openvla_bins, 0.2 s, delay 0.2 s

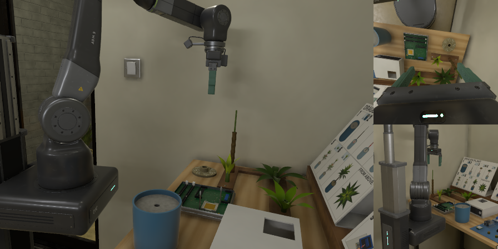R 84 -119 876, -5 98 21, 10 -21 97, 110. Base. Camera 407, 5 -98 -21

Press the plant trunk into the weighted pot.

145 125 141 126 157 135 162 128 128 128
